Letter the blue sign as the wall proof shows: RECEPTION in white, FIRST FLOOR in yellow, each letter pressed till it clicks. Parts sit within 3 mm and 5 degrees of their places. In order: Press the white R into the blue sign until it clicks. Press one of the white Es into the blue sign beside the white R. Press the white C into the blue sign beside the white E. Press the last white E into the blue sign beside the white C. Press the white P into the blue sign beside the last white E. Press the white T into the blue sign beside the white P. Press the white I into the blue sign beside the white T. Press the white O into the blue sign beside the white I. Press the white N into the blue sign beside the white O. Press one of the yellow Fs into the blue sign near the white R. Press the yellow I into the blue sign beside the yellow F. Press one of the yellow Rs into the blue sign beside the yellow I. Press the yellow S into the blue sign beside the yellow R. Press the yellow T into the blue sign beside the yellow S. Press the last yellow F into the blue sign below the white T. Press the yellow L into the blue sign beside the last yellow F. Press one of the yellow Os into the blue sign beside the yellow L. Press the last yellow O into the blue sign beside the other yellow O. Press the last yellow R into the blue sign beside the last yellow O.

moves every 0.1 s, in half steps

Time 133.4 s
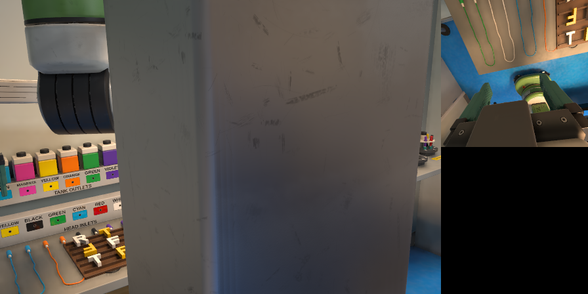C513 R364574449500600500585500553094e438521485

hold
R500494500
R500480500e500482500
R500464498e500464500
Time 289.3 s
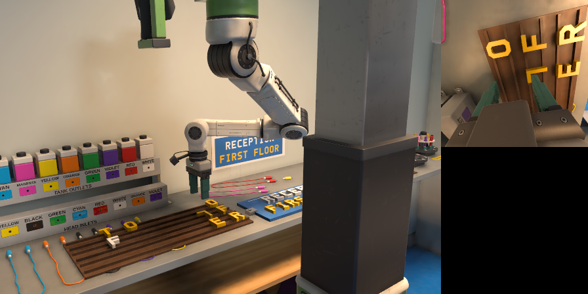C513 R475621572500600500557500418064e558559575

R389500434e382568513
R388500432500498502500e378566501
R388500430e376560489
R388500430e373556479
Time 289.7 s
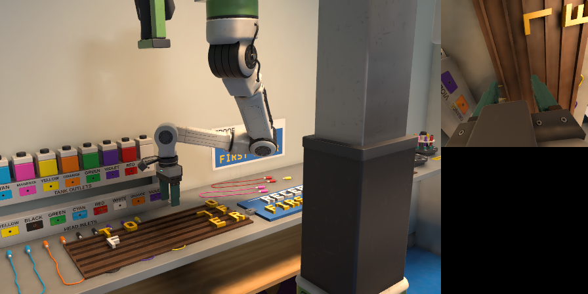C513 R451621557500600500557500418064e531573575

R388498432e371548469
R393498434e377538461
R399500438e387526461
R403500442e395514464
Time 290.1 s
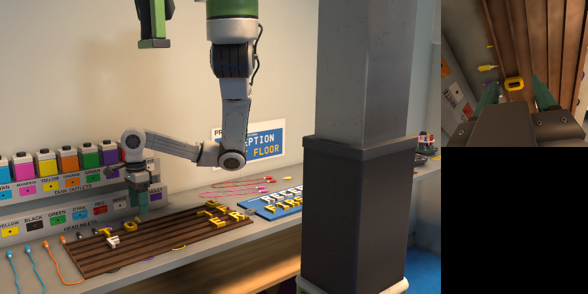C513 R428621543500600500557499418064e505582567

R409500444e396492488
R413502448500498502500e396470516
R427514460e413460528
R447528473e437464525
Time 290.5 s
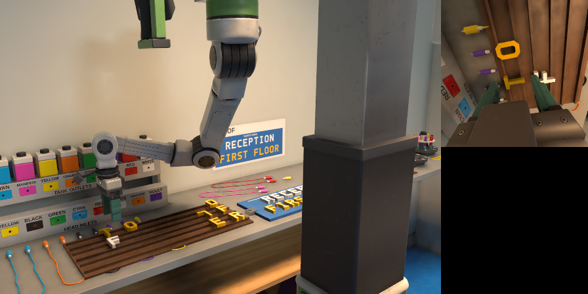C513 R410622531501600500558499419064e483578568

R472532489e468476519
R490526500e490488512
R498514504
hold
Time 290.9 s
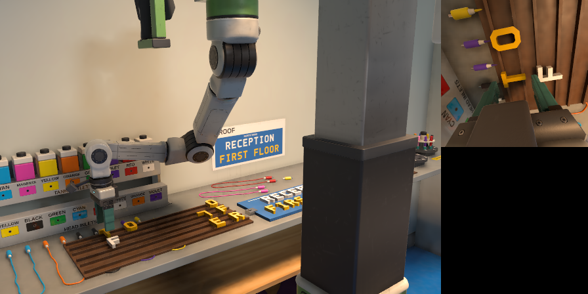C513 R406628529500600500558500419064e479574570

R500500502
hold
R500500500
R500508500e496496504
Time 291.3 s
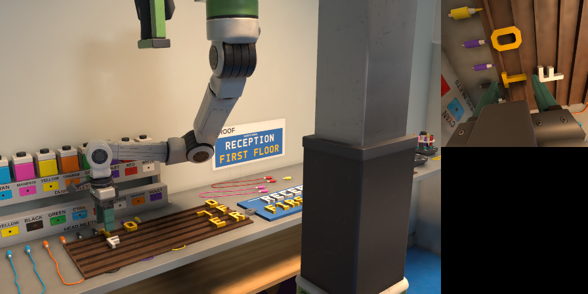C513 R406628530500600500558500419064e479574570

R500516500e496494508
R500522500e496494508
R502524500e496494506
R500518500
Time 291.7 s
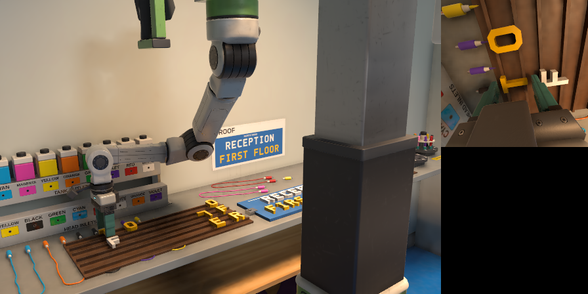C513 R406633530500600500558500419064e478573572

R500512500500500500460
R500506498500500500460
R500502500500500500460
hold
hold
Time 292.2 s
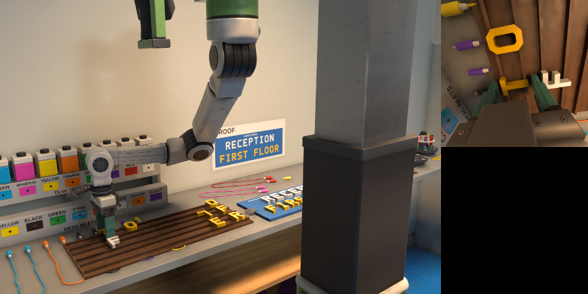C513 R406635530500600500558500419064e478573572

hold
R500498500500500500460
R500498500500500500460
R500498500500500500490
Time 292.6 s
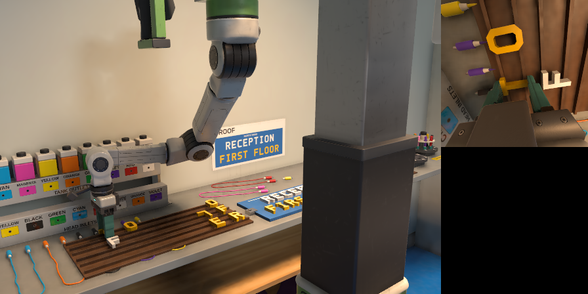C513 R406634530500600500558500419049e478573572

R500500500500500500490
R500496500500500500490
R502482500
R506464502
R522446514e505472540
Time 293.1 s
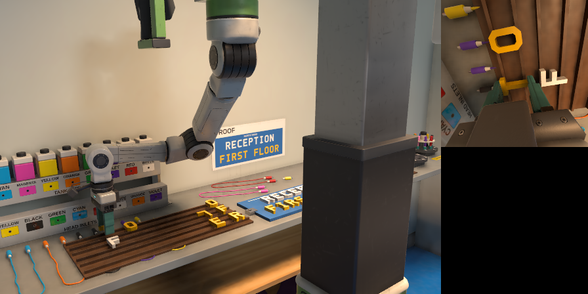C513 R407631530500600500558500419049e478572573

R547438529e527466555
R577454548e569478554
R599476560e603490548
R609492566e621486543
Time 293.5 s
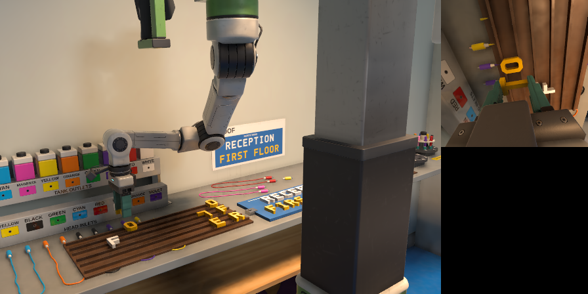C513 R422621539499600500558500419049e492567584

R612498568e627476539
R614500567e629466533
R614500567500502498500e631458527
R612500568e630450519
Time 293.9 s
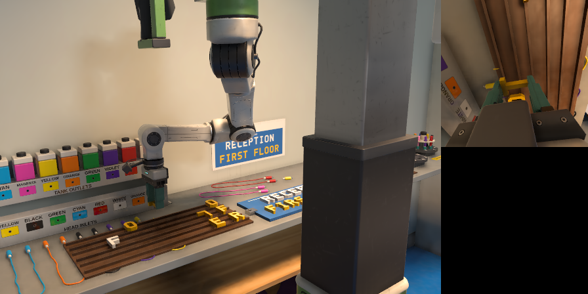C513 R446621554499600500558500418049e520560592

R612500568e630442509
R612500568e630438497
R612500568e630444477
R611500566e625442465
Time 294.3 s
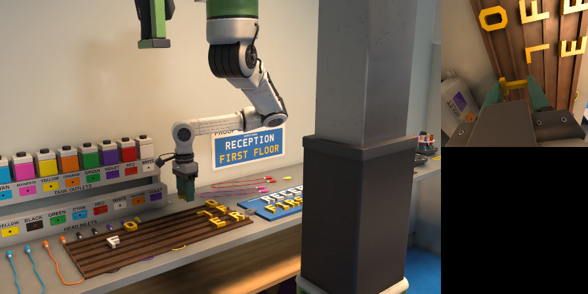C513 R470621569500600500557500418049e548548591

R613500561e615432461
R617500551e607424456
R621500541e599424448
R623500535e591424440
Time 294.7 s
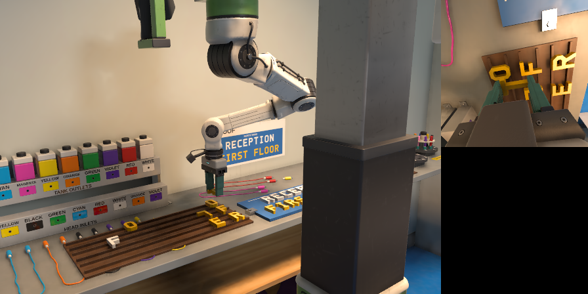C513 R495621580500600500557500418049e572532581

R625500531e581426434
R625498527500502500500e571426432
R627500527e560432431
R625500527
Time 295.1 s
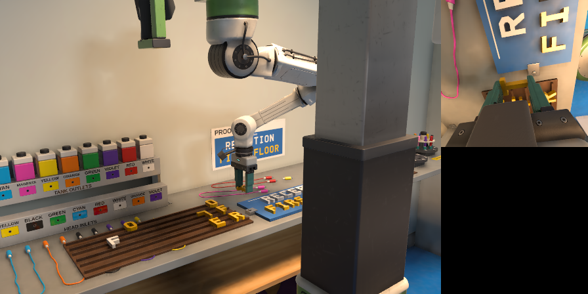C513 R522621587500600500557500418049e588517567

R625500527
R627498529e536460429
R627498529e534496411
R625500527e526506419
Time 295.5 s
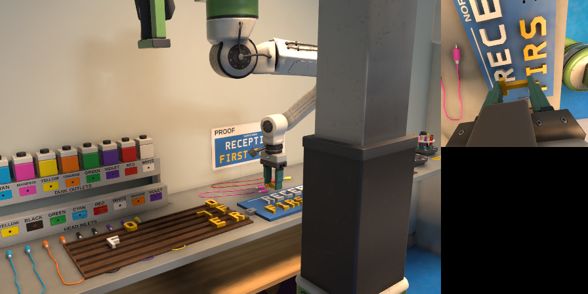C513 R550621593500600500556500417049e596509551

R623502527e517500442
R619500527
R609504524
R582522518e502528480
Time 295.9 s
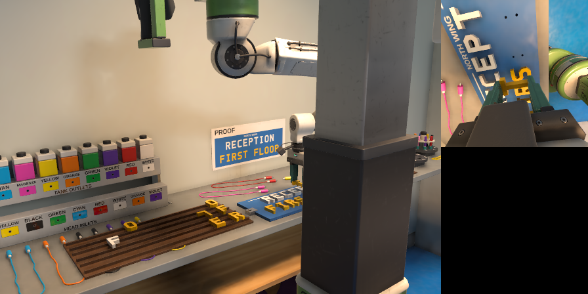C513 R575621599500600500556500417049e599509541

R550540511e498556478
R522540504e496552484
R506530502
R500516500
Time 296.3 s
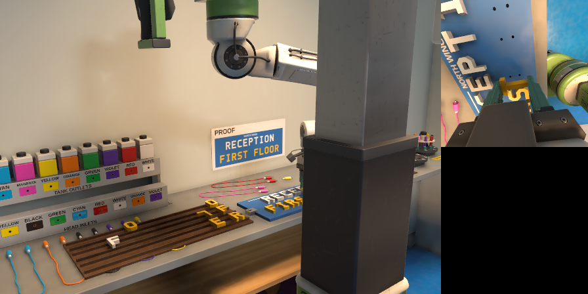C513 R582629600500600500557500418049e598518538

hold
hold
hold
hold
R500512500
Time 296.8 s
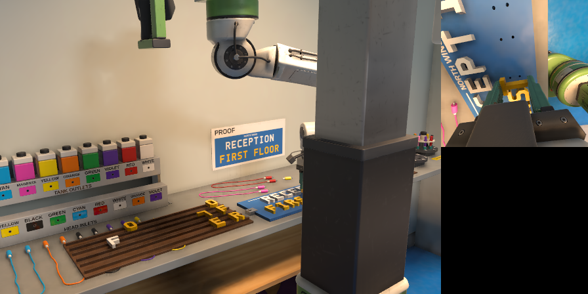C513 R582630600500600500557500418049e598519538

R500522498
R498522498
R500514500
R500512502
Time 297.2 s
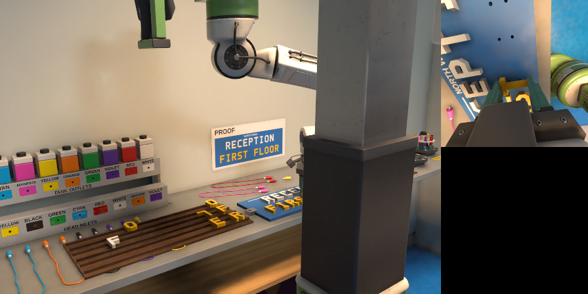C513 R582634600500600500557500418049e597522539

R500512500
R500512500
R500516500
R500518500
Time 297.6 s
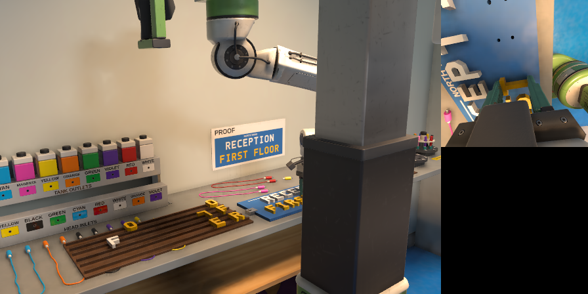C513 R582636600500600500557500418049e597523540

R500526500
R500530500
R498528500
R498514500
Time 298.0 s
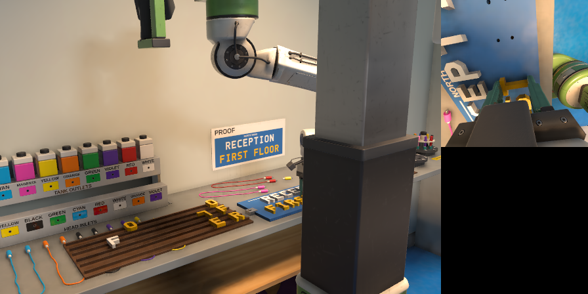C513 R582636600500600500557500418049e597523540

R498500500
R498496500
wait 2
R500496500500500500515
hold
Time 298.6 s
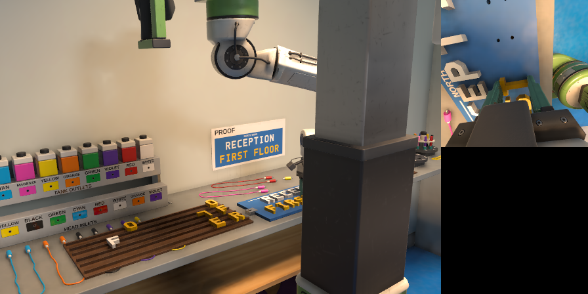C513 R582636600500600500557500418049e597523540

hold
hold
hold
R500500500
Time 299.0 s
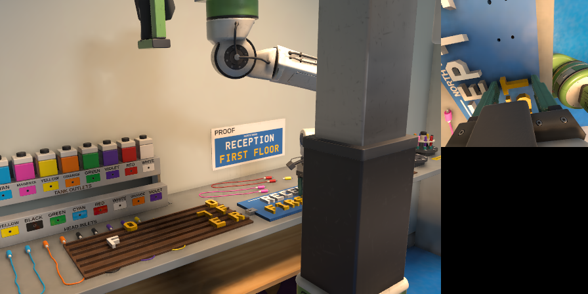C513 R582636600500600500557500418064e597523540

R500492500
R500478500
R500460500
R498446500
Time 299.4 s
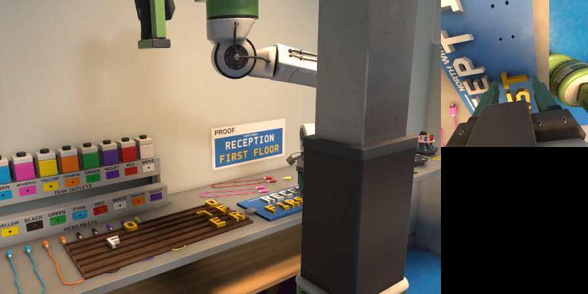C513 R582629600500600500557500418064e598519539

R500442500
R500452500
R500472498e504484490
R500488500e502496492
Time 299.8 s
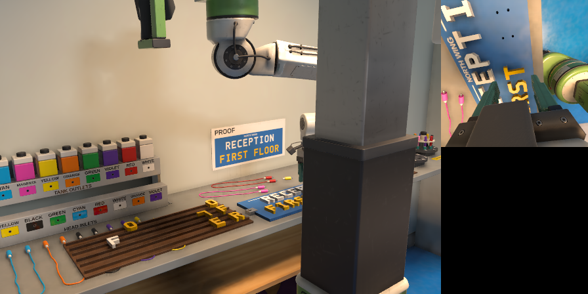C513 R582621600500600500556500417064e599512537

Re500502498
R500500500
hold
B500498500
B500492500
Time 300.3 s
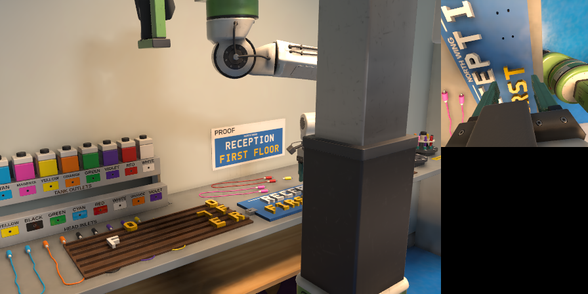C513 R582621600500600500557500418064e600512537

B500484500
B499476499
B499469499
B500464500
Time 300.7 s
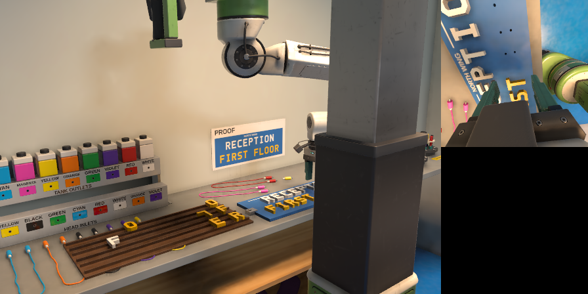C513 R591621606500600500556500417064e609512542

B500459500
B499455499
B499453499
B499452499
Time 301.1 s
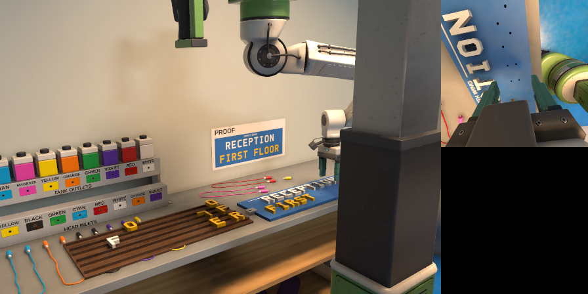C513 R608621616500600500556500417064e625512553

B499453499
B499456499
B499460499
B500466499
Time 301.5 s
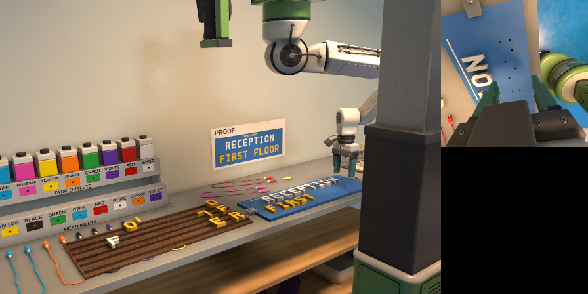C513 R625621627500600500556500417064e642512563

B500472499
B500479500
B500486500
hold
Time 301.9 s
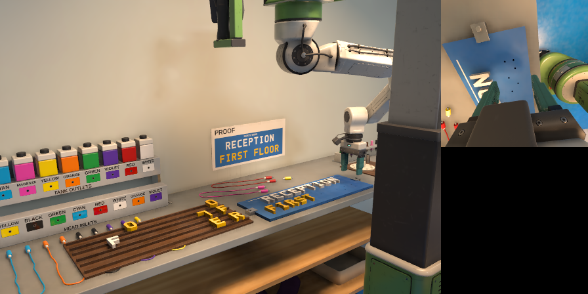C513 R633621633500600500556500417064e650512569

hold
hold
hold
hold
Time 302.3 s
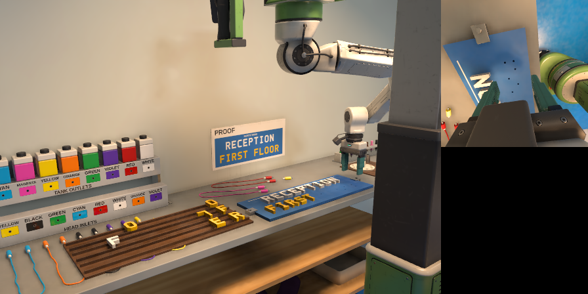C513 R633621633500600500556500417064e651512569

hold
R484500496
R462500491
R434498485
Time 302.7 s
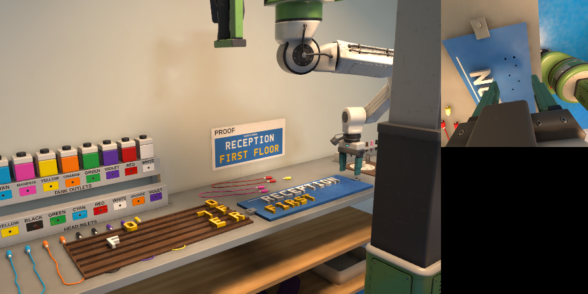C513 R630621632500600500556500417064e651512570

R412498482
R391500476e493506530
R379500475e491516534
R375500473e487524542
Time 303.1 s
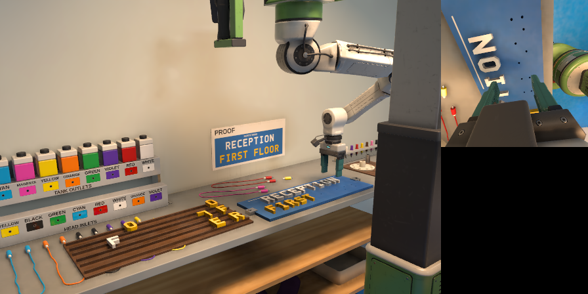C513 R607621627500600500556500417064e649513575

R375500473500498500500e481532550
R375498473e475542555
R375498475e469550559
R375500475e459558565
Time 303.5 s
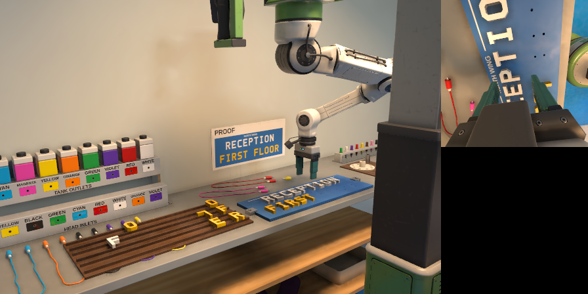C513 R580621621500600500557500418064e644521587

R375500475e451564567
R375500473e440570569
R377500473e430572570
R377498471e419572568
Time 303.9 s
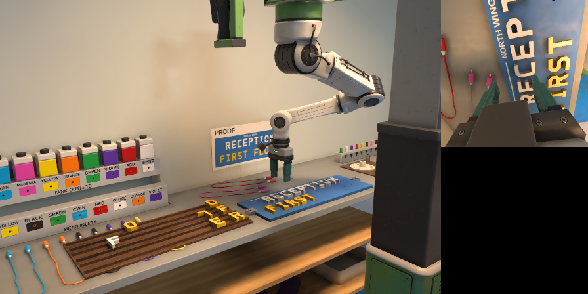C513 R553621615500600500557500418064e631536602

R377498467e409572562
R381500459e403572552
R387500447500498500500e397574538
R394500432e395572526
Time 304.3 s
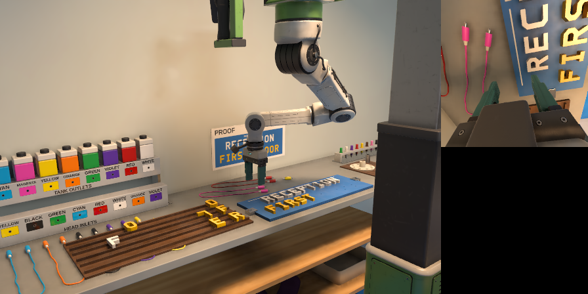C513 R528621606500600500557500418064e610552613

R402498420e394570514
R412498410e396566502
R420498404e388542516
R430500406e383518531
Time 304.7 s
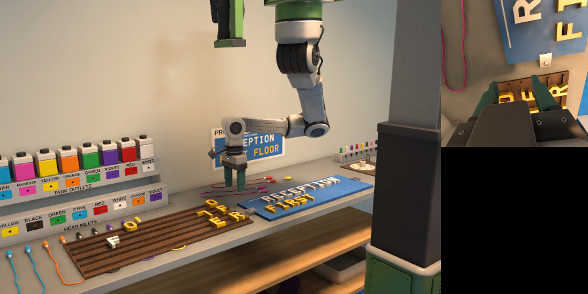C513 R508620587500600500557500418064e586565616

R440504411e387510525
R456516431e414508512
R471530455
R486534478
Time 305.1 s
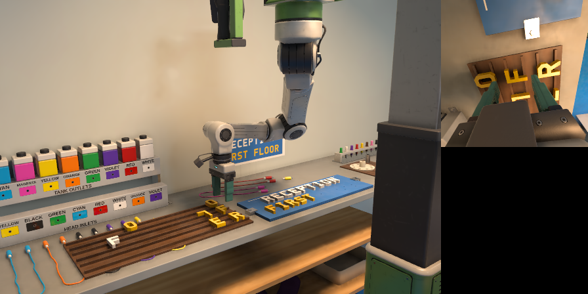C513 R498624572500600500557500418064e567568619

R496528494
R500514500
hold
R500500500
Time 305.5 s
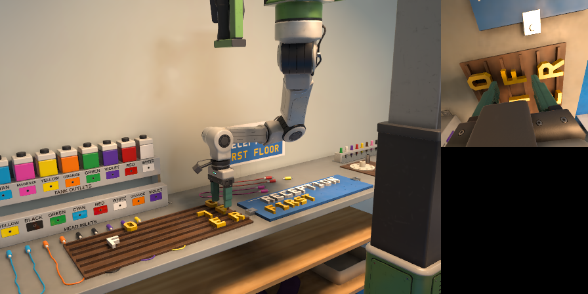C513 R497628571500600500557500418064e566568618

hold
hold
R502508500
R502516500
R500522500
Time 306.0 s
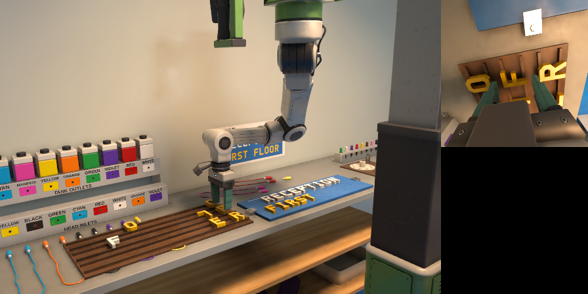C513 R498630571500600500557500418064e566568618

R500526500
R500522500
R500512500500498500460
R500504500500498500460
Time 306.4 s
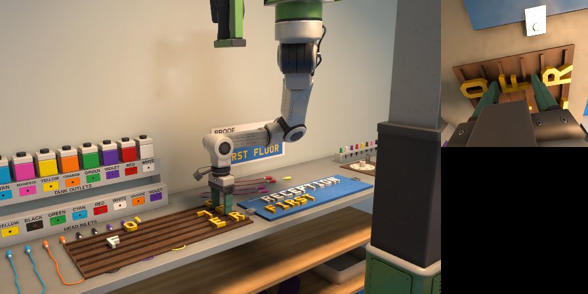C513 R498634571500600500558500418064e566569617

R500502500500500500460
R500500500
hold
R500498500500500500460
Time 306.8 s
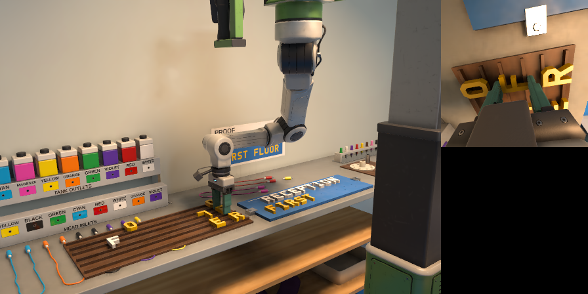C513 R498634571500600500558500418049e566569617

R500498500500500500490
R500500500500500500490
R500498500500500500490
R502482500e504500500
R504462504e506496504
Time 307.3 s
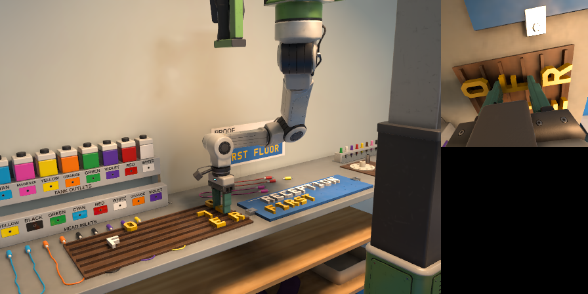C513 R498633571500600500558500418049e567569617

R515446524e518480518
R529440545e539462531
R550454573e569446536
R564476595e595434534
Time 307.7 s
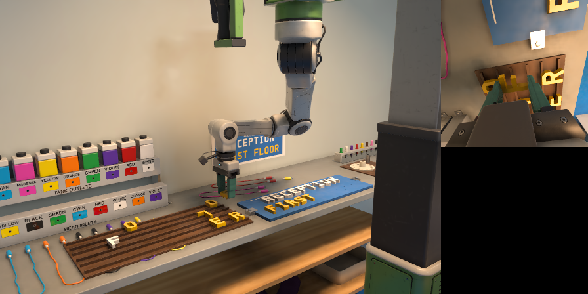C513 R504622581500600500558500418049e575561623

R576492600e609428522
R582498596e610428508
R592500588500502500500e612426494
R602500578e612424482
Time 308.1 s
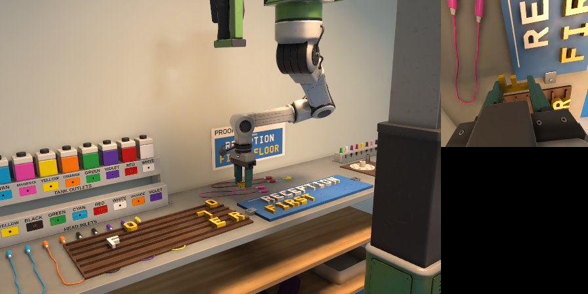C513 R521621602500600500557500418049e599545625

R609500564e609424470
R615500551e605426458
R621500537e601426446
R625500525e595426436
